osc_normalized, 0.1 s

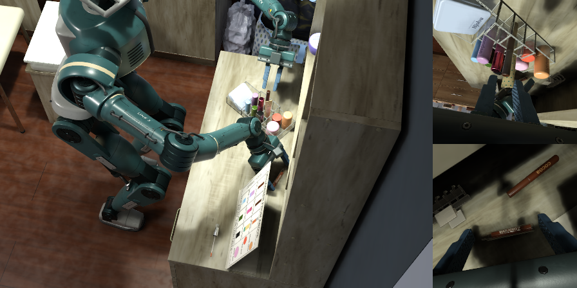R 593 -209 30, 54 -21 -82, -37 -93 0, 93. L 520 51 126, -7 -68 -73, 100 -9 -1, 24. Base. Camera 556 -1139 1722, -9 51 -86, 98 18 1

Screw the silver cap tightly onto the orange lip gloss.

[-0.006, 0.000, -0.023, 0.000, 0.000, 0.000, -0.69, 0.000, 0.000, 0.000, 0.000, 0.000, 0.000, 0.57, 0.000, 0.000, 0.000]
